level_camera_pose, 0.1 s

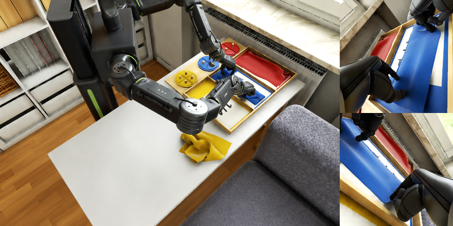R 314 906 736, 22 98 0, 78 -17 60, 0, tips 17 37 68, 14 40 104, 5 37 63, -8 34 56, -19 32 50. L 251 902 882, 5 100 0, -100 5 3, 13, tips 13 -21 105, 13 -58 106, 6 -37 62, -8 -34 56, -18 -32 50. Base. Camera 926, -4 81 58, 100 5 0
R578726434522598500578483560000t500500500i500500500m500500500r500500500l500500500 L563726470505600500400505503013t500500500i500500500m500500500r500500500l500500500 B500500500

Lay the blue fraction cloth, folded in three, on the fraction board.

R580726431522598500578483560000i499502501m500499501 L563726471505600500400505503016t500503500r500500499
